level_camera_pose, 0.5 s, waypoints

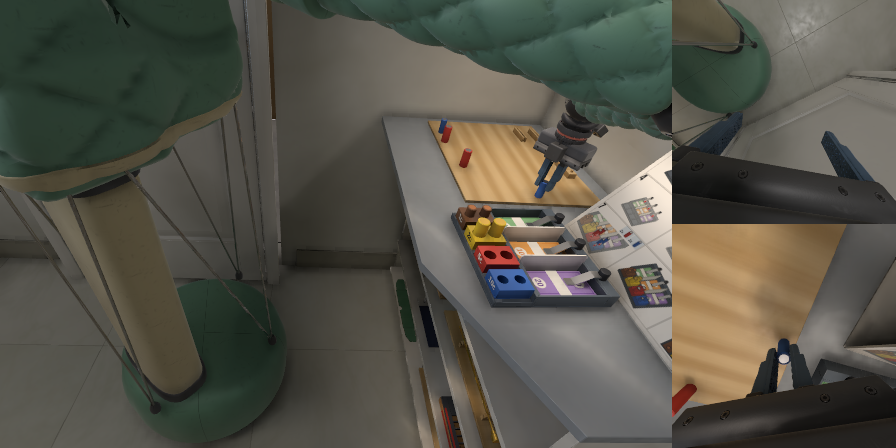R 543 471 736, 0 100 0, 55 0 -83, 17. L -624 650 910, 0 100 0, -77 0 63, 110. Base. Camera 1306, 5 65 75, 100 -7 0
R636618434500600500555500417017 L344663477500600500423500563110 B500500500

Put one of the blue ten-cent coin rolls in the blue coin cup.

R625607415500600500555500417000
